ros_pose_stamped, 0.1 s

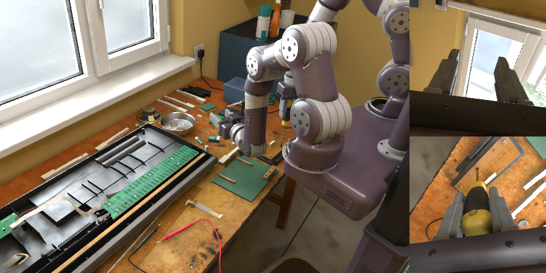R 357 -116 935, -1 -1 -100, 39 92 -1, 33. L 490 96 933, 98 -21 -6, 21 98 0, 50. Base. Camera -272 793 1553, 63 -52 -57, -62 -79 4
right_pose: {position: {x: 0.3569, y: -0.1164, z: 0.9352}, orientation: {x: -0.200, y: -0.980, z: 0.003, w: 0.002}}
right_gripper: {position: 0.0327}
left_pose: {position: {x: 0.4901, y: 0.0962, z: 0.9332}, orientation: {x: 0.076, y: 0.722, z: -0.075, w: 0.683}}
left_gripper: {position: 0.0502}
base: {forward: 0.0000, left: 0.0000, turn_left: 0.000}

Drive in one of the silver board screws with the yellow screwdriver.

right_pose: {position: {x: 0.3558, y: -0.1170, z: 0.9238}, orientation: {x: -0.263, y: -0.965, z: -0.001, w: 0.003}}
right_gripper: {position: 0.0001}
left_pose: {position: {x: 0.4906, y: 0.0960, z: 0.9330}, orientation: {x: 0.076, y: 0.723, z: -0.075, w: 0.683}}
base: {forward: 0.0000, left: -0.0001, turn_left: 0.000}
